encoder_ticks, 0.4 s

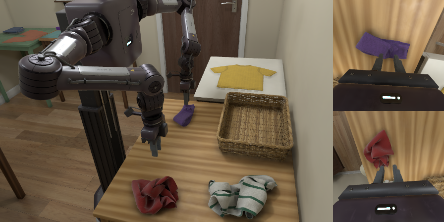R joints 101 82 -120 128 -73 -10 -46, 325 -322 192, 0 0 -100, 0 100 0, 24. L joints 77 58 -122 121 -50 -24 -32, 300 205 77, 1 -8 -100, -6 99 -8, 30. Torso joints 816. Base. Camera 621 -984 820, -29 79 -54, 95 30 -8
3199,2976,677,3499,1215,1932,1527,24,2929,2708,665,3424,1475,1774,1682,30,816,0,0,2048

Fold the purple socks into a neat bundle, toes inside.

3198,2976,676,3499,1216,1931,1527,24,2920,2514,715,3410,1398,1761,1885,34,817,0,0,2048
